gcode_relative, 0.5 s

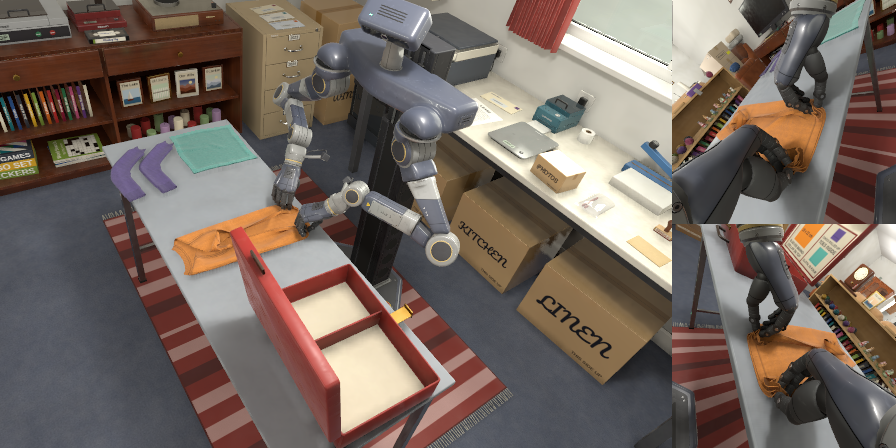R 294 -72 16, 5 5 -100, 74 67 7, 1, tips 16 42 122, 21 58 125, 4 58 124, -12 55 121, -28 57 110. L 300 57 17, 6 -6 -100, -74 67 -9, 0, tips 16 -43 121, 20 -58 125, 4 -55 124, -13 -53 122, -28 -56 110. Base. Camera 998 962 1120, -49 -54 -68, -81 57 13

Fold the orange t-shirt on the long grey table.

T1 G91 G1 X5.5 Y0.3 Z13.1 A-0.9 B1.1 C0.0 S0.0
T1 M100 (thumb) -0.1 1.2 0.3
T1 M100 (index) -0.7 -1.4 -0.5
T1 M100 (ring) 0.0 -1.4 0.1
T1 M100 (little) 0.9 -0.7 0.0
T2 G91 G1 X5.6 Y-0.7 Z13.3 A1.2 B1.7 C0.0 S0.0
